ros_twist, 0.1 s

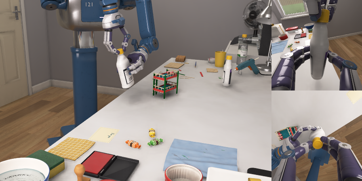R 667 -49 244, 2 23 -97, 18 -96 -22, 19, tips 0 -18 145, 12 18 146, -12 19 146. L 668 -23 157, 58 -75 -33, -82 -55 -17, 35, tips 0 30 146, 12 -22 146, -12 -22 146. Camera 1765 -480 444, -87 40 -30, 41 91 2

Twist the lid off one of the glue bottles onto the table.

right_twist: {linear: {x: -0.014, y: -0.003, z: 0.004}, angular: {x: -0.05, y: -0.43, z: 2.08}}
right_gripper: {position: 0.004}
right_thumb: {thumb_x: 0.000, thumb_y: 0.000, thumb_z: 0.000}
right_index: {index_x: 0.000, index_y: 0.000, index_z: 0.000}
right_middle: {middle_x: 0.000, middle_y: 0.000, middle_z: 0.000}
left_twist: {linear: {x: 0.002, y: -0.004, z: -0.002}, angular: {x: 0.01, y: 0.02, z: -0.04}}
left_gripper: {position: 0.020}
left_thumb: {thumb_x: 0.000, thumb_y: 0.000, thumb_z: 0.000}
left_index: {index_x: 0.000, index_y: 0.000, index_z: 0.000}
left_middle: {middle_x: 0.000, middle_y: 0.000, middle_z: 0.000}
